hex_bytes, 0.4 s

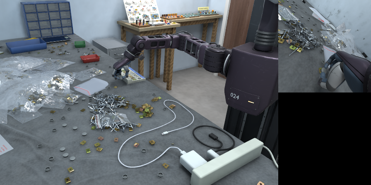R -91 467 1061, -1 100 0, -95 -1 -32, 6, tips 15 25 90, 15 51 92, 6 37 58, -8 35 51, -18 34 46. Base. Camera 512, 0 45 89, 100 -1 0

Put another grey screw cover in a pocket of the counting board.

56145182380280F7FEF80800800800800800800800800800800800800800800800800800800
